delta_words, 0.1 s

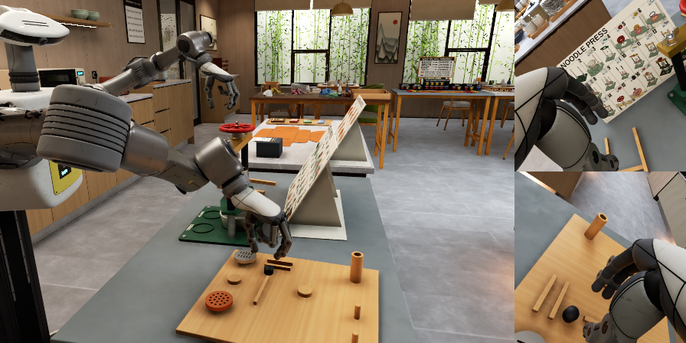R 19 413 761, 0 100 0, 93 0 -38, 39, tips 14 23 134, 25 78 135, 7 78 135, -11 44 72. L -129 160 1339, 0 100 0, -98 0 21, 49, tips 13 -18 134, 25 -83 136, 7 -84 135, -11 -43 71. Base. Camera 492, 0 29 96, 100 1 0

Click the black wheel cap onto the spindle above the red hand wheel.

R right 2 down 16 away 6 open 1t500500500i500499500m501500500r500500500 L right 0 close 1t500501500i500500500m500500500r500499499 B500500500
